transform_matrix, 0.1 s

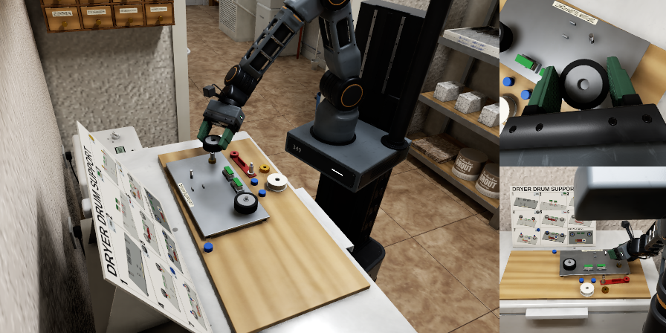R 518 -77 109, 73 27 -63, 35 -94 1, 56. Camera 1056 629 657, -57 -58 -58, -74 67 6
matrix: 0.592 0.350 0.726 0.518 0.226 -0.937 0.268 -0.077 0.774 0.005 -0.633 0.109; gripper: 0.056

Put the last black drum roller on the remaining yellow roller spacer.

matrix: 0.605 0.320 0.729 0.512 0.204 -0.947 0.246 -0.089 0.769 0.000 -0.639 0.099; gripper: 0.047
